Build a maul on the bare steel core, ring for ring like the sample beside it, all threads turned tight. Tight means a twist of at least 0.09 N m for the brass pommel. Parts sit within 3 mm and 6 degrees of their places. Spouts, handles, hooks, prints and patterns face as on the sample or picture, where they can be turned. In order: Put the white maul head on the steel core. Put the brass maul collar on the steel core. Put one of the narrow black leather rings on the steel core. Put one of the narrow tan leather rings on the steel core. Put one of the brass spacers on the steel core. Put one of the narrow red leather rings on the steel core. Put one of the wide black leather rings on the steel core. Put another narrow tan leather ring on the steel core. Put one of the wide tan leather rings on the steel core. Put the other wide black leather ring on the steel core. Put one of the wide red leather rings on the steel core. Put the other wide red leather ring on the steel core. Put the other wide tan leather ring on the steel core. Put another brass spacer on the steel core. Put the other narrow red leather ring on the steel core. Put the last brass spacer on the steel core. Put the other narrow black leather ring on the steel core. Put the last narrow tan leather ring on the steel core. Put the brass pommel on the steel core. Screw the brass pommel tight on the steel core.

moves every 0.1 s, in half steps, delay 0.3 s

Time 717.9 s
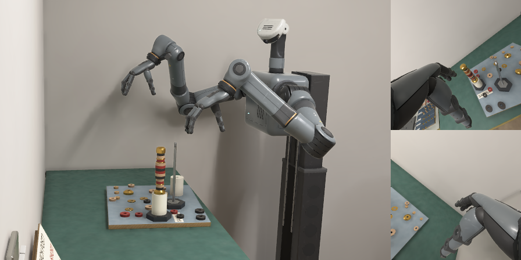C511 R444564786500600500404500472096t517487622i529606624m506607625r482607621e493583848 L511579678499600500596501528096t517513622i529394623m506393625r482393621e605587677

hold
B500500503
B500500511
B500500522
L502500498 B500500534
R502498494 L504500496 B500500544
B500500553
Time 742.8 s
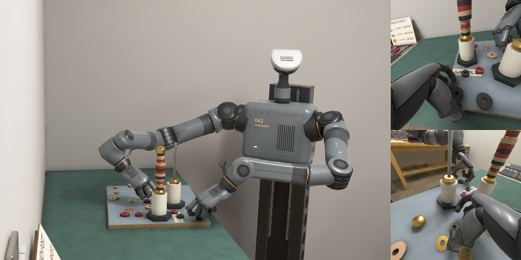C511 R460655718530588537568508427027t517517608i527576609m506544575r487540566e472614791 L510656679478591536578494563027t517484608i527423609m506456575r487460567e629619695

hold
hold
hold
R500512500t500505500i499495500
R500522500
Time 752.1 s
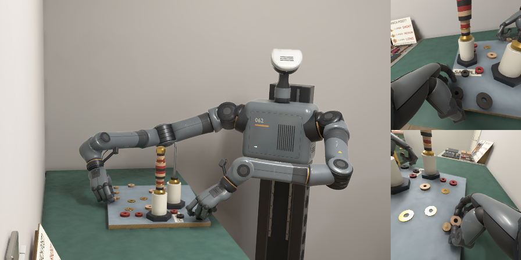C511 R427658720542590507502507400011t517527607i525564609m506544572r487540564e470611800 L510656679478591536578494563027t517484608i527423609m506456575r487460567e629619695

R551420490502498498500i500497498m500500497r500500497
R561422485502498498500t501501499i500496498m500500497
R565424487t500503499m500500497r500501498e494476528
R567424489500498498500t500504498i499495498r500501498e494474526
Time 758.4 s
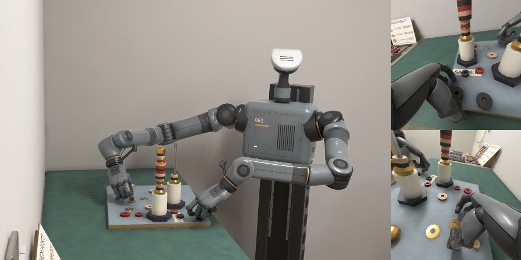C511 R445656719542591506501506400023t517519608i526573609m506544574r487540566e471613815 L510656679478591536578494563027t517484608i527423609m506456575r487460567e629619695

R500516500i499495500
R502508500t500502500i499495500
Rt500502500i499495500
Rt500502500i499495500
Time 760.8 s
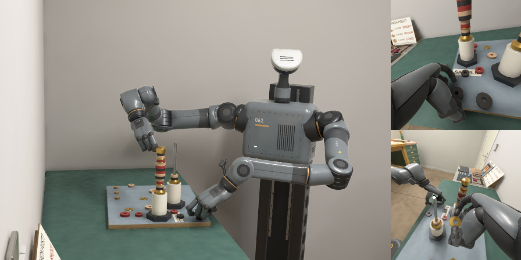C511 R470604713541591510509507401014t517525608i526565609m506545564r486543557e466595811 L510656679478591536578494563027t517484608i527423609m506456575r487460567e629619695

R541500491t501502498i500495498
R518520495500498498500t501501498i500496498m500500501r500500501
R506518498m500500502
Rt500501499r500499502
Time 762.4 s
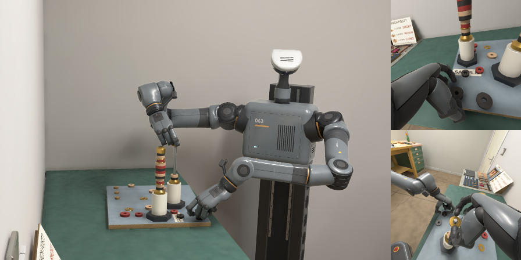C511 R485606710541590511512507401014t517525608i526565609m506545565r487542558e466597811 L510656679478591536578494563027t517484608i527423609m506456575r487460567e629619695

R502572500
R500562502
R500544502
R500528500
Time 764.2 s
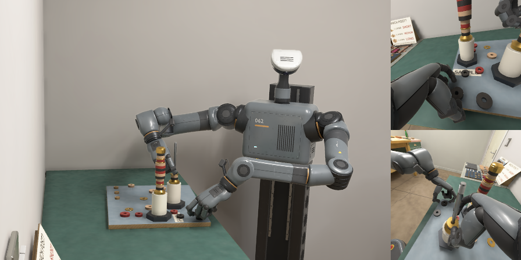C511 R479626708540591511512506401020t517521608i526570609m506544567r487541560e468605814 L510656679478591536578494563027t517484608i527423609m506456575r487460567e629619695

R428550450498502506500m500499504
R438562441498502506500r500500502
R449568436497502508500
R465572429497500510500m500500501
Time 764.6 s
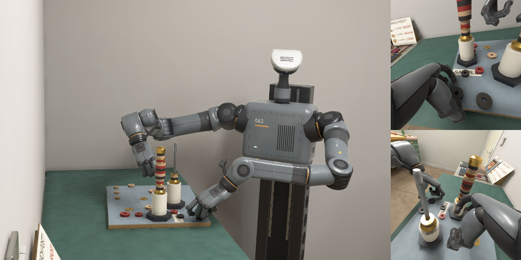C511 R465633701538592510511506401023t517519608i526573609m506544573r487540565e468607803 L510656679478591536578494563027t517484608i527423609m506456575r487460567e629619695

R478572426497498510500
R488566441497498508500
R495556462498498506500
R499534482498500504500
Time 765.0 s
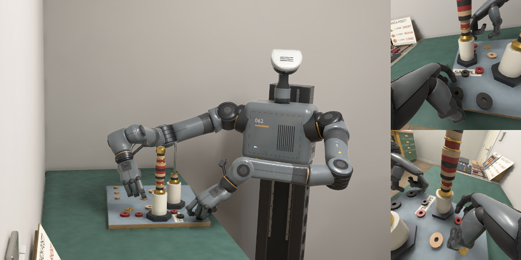C511 R456648686534594509511505401022t517520608i526573609m506544575r487540566e472612786 L510656679478591536578494563027t517484608i527423609m506456575r487460567e629619695

hold
R500500500
hold
R500502500t500503500i500497500
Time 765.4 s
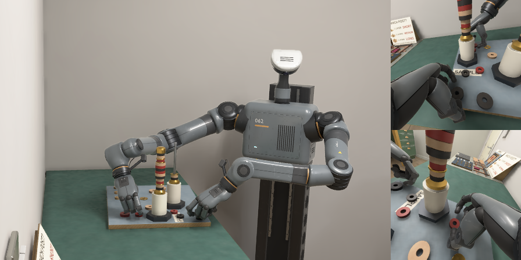C511 R456656681531595508512505401022t517520608i526573609m506544575r487540566e475613780 L510656679478591536578494563027t517484608i527423609m506456575r487460567e629619695

R500512500t500505500i499495500
R500520500
R500518500i499495500
Rt500502500i499495500
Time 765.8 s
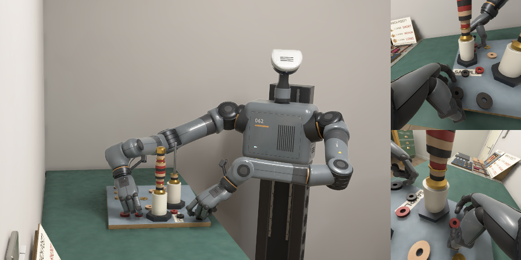C511 R455657681531595508511505401019t517522608i526571609m506544575r487540566e475614780 L510656679478591536578494563027t517484608i527423609m506456575r487460567e629619695

R500502500i499495500
Rt500502500i499495500
Rt500500499i500499499
Rt501503499i500497498m500500498r500500499
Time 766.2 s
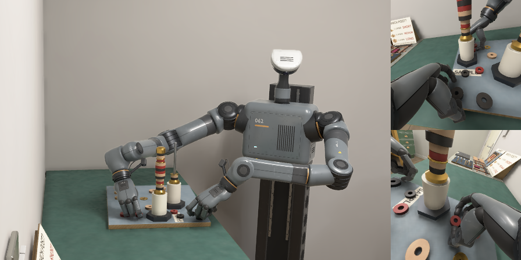C511 R455659681531595508511505401013t517525608i526565609m506544575r487540566e476615780 L510656679478591536578494563027t517484608i527423609m506456575r487460567e629619695

Rt501506498i500495497m500500497r500500497
R500498502
R502482502t500503499m500500497r500500497
R502462506t500502500i500496499m500500497r500500497e489482511
R505436516m500500497
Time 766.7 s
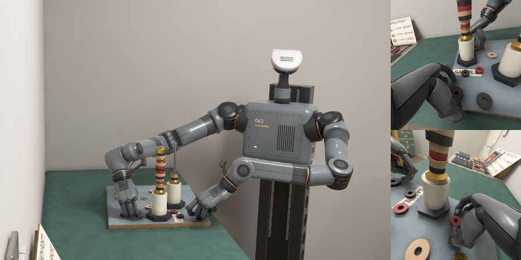C511 R455659681531595508511505401011t518526607i525564609m506544572r487540564e476615780 L510656679478591536578494563027t517484608i527423609m506456575r487460567e629619695

R508416527m500500497r500500497
R511408537500502500500t500502499m500500497
R513406545t500503498i499494497m500500497r500501498
R516406547t501504498m500500497r500501498
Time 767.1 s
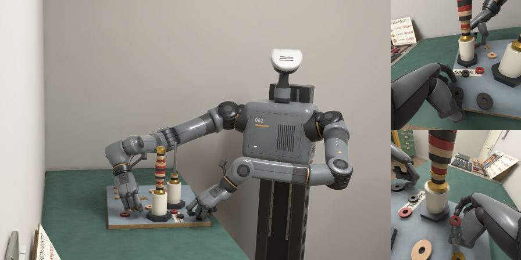C511 R456647684531595508511504401011t517526608i526564609m506544569r487540561e472610785 L510656679478591536578494563027t517484608i527423609m506456575r487460567e629619695

R520408548498502498500t501505498i500493497r500501498
R525408546i499492497m500501498r500501498
R531408544t501506498i499491496e487460539
R537410541r500501499
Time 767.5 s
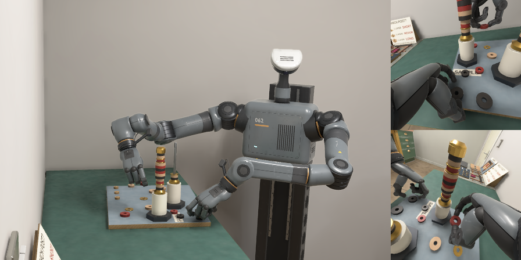C511 R459629693531595507510504401011t517527607i526564609m506544566r487541559e468605796 L510656679478591536578494563027t517484608i527423609m506456575r487460567e629619695

R545412538m500500499
R556418534502498498500
R564426533
R564444531502498500500
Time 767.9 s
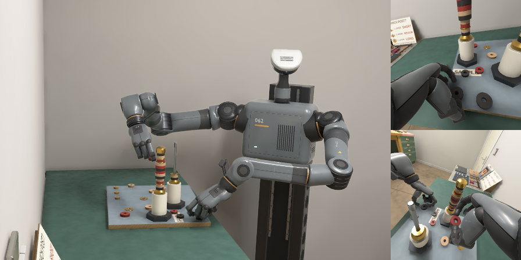C511 R467609702531595506509503400011t517527608i525564609m506545564r486542557e466597804 L510656679478591536578494563027t517484608i527423609m506456575r487460567e629619695

R558468527
R539498517
R517518507500498498500
R506518502t501505498i499493497
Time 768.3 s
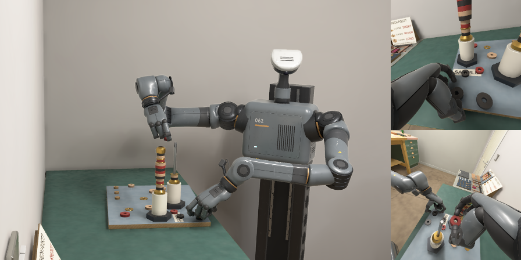C511 R480595709530595507510504401011t517527608i525564609m506545563r486543557e466592808 L510656679478591536578494563027t517484608i527423609m506456575r487460567e629619695

Rt501502499i500495498
Rt501501499i500496498m500500501
Rr500500501
R500500500m500500502
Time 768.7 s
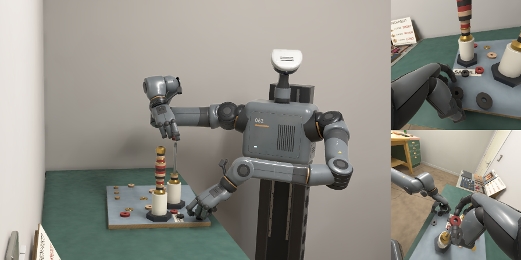C511 R484597711531595508511504401011t517527608i525564609m506545563r486543557e466593810 L510656679478591536578494563027t517484608i527423609m506456575r487460567e629619695

R500504500
R500510500
R500514500
R500516500500500498500
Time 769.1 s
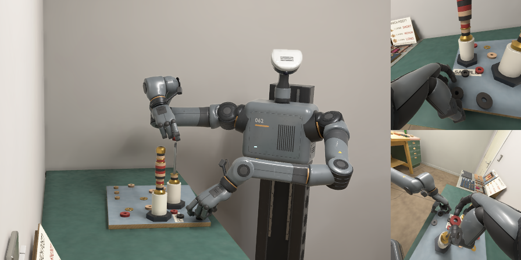C511 R484597711531595508511504401011t517527607i526564609m506545565r486543558e466593810 L510656679478591536578494563027t517484608i527423609m506456575r487460567e629619695

R500520500505500488500
R500528500508500481500
R498544500505500484500
R500560500
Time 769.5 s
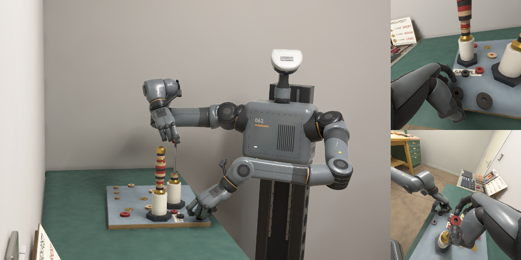C511 R485601711535593509512505401011t517527607i526564609m506545565r486543558e466595811 L510656679478591536578494563027t517484608i527423609m506456575r487460567e629619695

R502570500
R502574500
R500570500e505516518
R500562500e505516514
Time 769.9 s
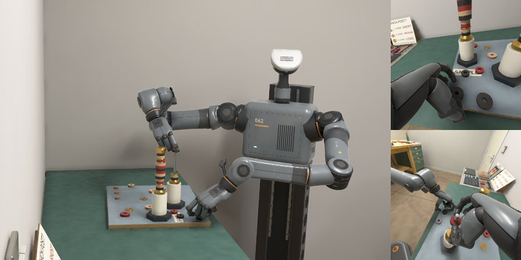C511 R485611710541590511512507401011t517527607i526564609m506545565r486543558e467600813 L510656679478591536578494563027t517484608i527423609m506456575r487460567e629619695

R500544500e503512508
R500528500e502506504
R500512502e502504504
hold
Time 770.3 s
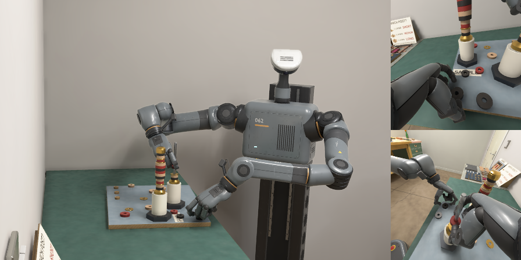C511 R485626710541590511512507401011t517527607i526564609m506545565r486543558e468604815 L510656679478591536578494563027t517484608i527423609m506456575r487460567e629619695

R502500500
hold
hold
hold
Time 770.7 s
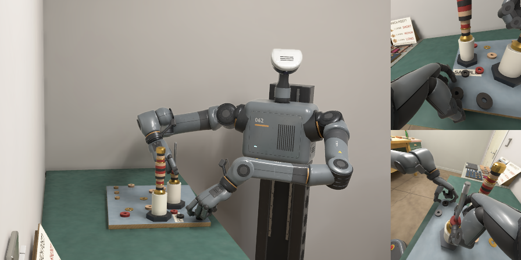C511 R484628710541591511512507401011t517527607i526564609m506545565r486543558e468605816 L510656679478591536578494563027t517484608i527423609m506456575r487460567e629619695

R500500500t500501500i500498499 L500512500t500495500i499505500
Rt501500500i500499500 L500522500
Rt500499500i500501500 L502520500t500495500i499505500
R498498500t500498500i500502500 Li499505500
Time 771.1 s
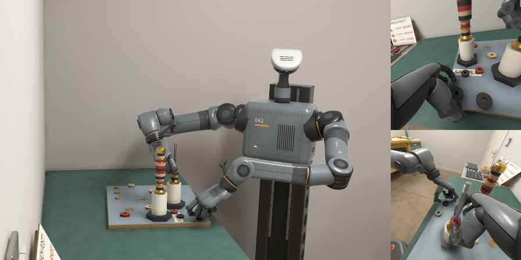C511 R485628710541591511512507401011t517527608i526564609m506545565r486543558e468605816 L510657679478591536578494563026t517483608i527424609m506456575r487460567e629619695

R486488497t499497500 L500502500t500498500i499505500
R472480498t500496501i500503500 Lt500498500i500505500
R457482507500498500500t500494500i501507499m500499504r500499503 Lt500501499i500501499
R446488518500496500500t500496500m500500506r500499505 Lt500498499i500503498m500500498r500500498
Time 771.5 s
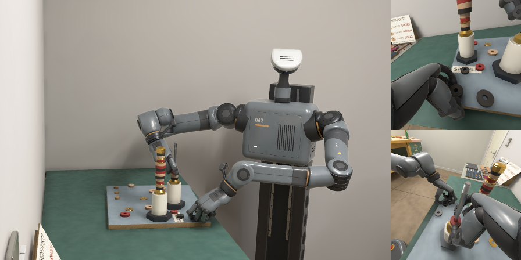C511 R484628710541591511512507401014t518525608i526566609m506545565r486543558e468604815 L510659679478591536578494563019t517479608i526430609m506456575r487460567e629620696

R445506540500494500500i500504500m500500506r500499505 Lt501494498i500505497m500500497r500500497
R445526560502492500500m500500505r500499505 Li500506498
R446538572502492500500m500500504r500499504 Lt500493499i499508498m500500497r500500497
R448540574502492500500r500499503 Lt500496499i500506499m500500497r500500497
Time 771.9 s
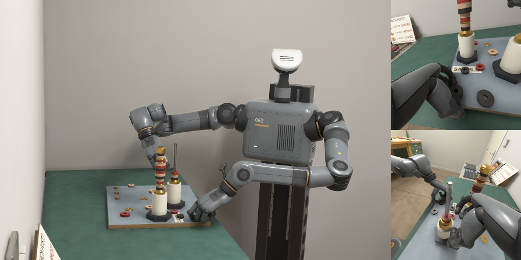C511 R474625713541591512514507401022t517520608i526573609m506544570r487542561e468603817 L510659679478591536578494563018t517479607i526432608m506456574r487460566e629620696

R448542574502490500500 Lt500498500i500504500m500500497
R446542572502490498500 Li500504499m500500497r500500497
R448544572502490498500r500500501 Lm500500497
R450546574502492500500 Lm500500497r500499498
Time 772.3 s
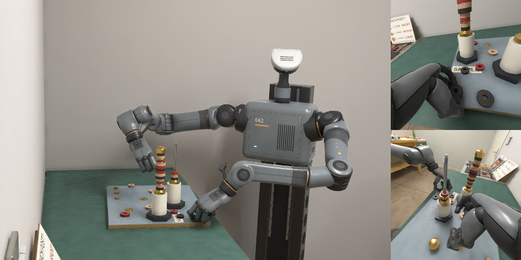C511 R463633729540590515520507402023t517519608i526573609m506544574r487540566e470604827 L510659679478591536578494563016t517477607i526432609m506456570r487460562e629620696

R452544577500492500500
R452542577500492500500e510502527 Lt501497499i500506498m500499498r500499499
R452540577500492502500 Lt501498499i500504498r500499499
R454540573500494502500 Li500505498
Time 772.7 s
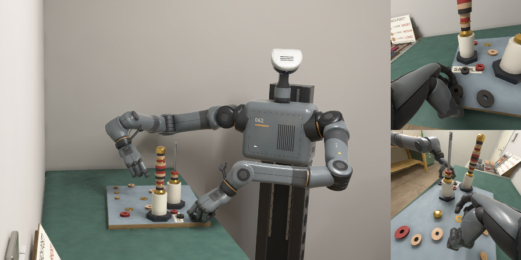C511 R452643745540590518526507404023t517519608i526573609m506544575r487540567e473606834 L510659679478591536578494563017t517477608i526432610m506456567r487459559e629620696

R464540557500496502500 Lt500496499i499506498m500500499r500499499
R475538538500496500500 Lt500498499i500504498
R489524519
R498508506 Lm500500501
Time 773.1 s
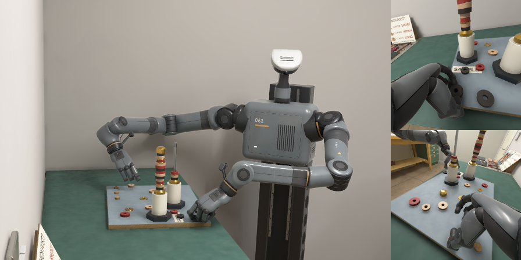C511 R442652762538591519531506405023t517519608i526573609m506544575r487540567e475608838 L510659679478591536578494563017t517477608i526432609m506455565r487458558e629620696

Li500505498r500500501
hold
R500502498t500503500i500497500
R500512498t500505500i499495500
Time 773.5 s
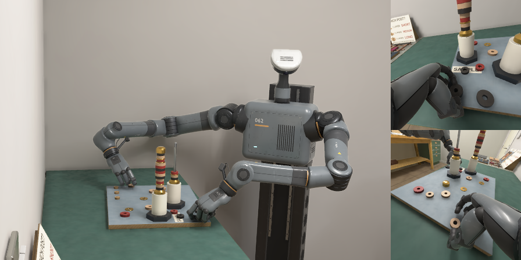C511 R439656766538590519532506406023t517519608i526573609m506544575r487540567e475609838 L510659679478591536578494563017t517477607i526432609m506455565r487458558e629620696

R500522500i499495500
R500518500i499495500
R500508500t500502500i499495500
Rt500502500i500495500
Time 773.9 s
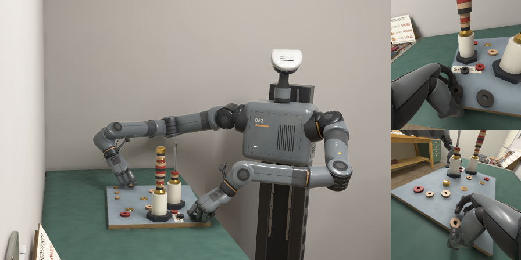C511 R439658766538590519532507406017t517523608i526569609m506544575r487540567e476610837 L510659679478591536578494563017t517477607i526432609m506455566r487458559e629620696

Rt500503500i500495500
Rt500500499i500499499
Rt500503499i500497498m500500499r500500498
Rt501506498i500494497m500500497r500500497
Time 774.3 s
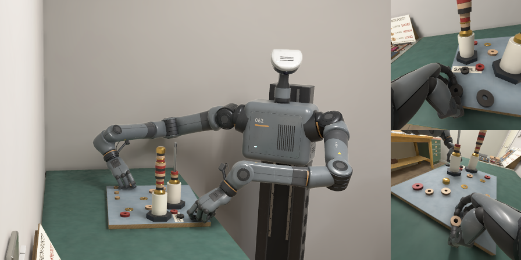C511 R439659766538591519532507406013t517524608i526564609m506544575r487540567e476610837 L510659679478591536578494563017t517477608i526432609m506455566r487458559e629620696

R500498498t500503499i500497498
R504482494t500501500i500497499m500500497r500500497
R509462487m500500497r500500497
R520442469502502500500m500500497
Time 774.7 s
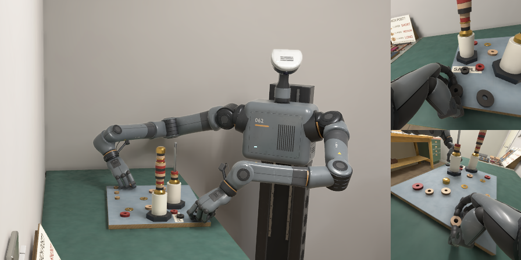C511 R439659766538591519532507406011t518526607i525563609m506544573r487540565e476610837 L510659679478591536578494563017t517477607i526432609m506455566r487458559e629620696

R532430452502504500500m500500497r500500497e490470495
R541426439502504498500
R545426433502504498500m500500497r500501498
R547426433502506498500
